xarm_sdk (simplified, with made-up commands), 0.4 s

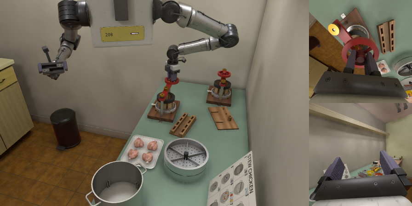R 199 -323 1330, 82 28 49, 28 -96 9, 94. L -89 300 1081, 0 1 -100, 94 34 0, 26. Base. Camera 1226 -27 1757, -83 13 -54, 16 99 0
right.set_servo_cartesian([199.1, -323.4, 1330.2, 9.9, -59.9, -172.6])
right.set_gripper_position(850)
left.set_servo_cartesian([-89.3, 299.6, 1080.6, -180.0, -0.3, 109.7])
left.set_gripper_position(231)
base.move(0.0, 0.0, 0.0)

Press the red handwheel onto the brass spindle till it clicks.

right.set_servo_cartesian([199.1, -323.5, 1330.4, 10.0, -59.9, -172.6])
left.set_servo_cartesian([-92.6, 260.6, 1059.6, -180.0, -0.3, 104.7])
left.set_gripper_position(4)
base.move(0.0, 0.1, 0.0)
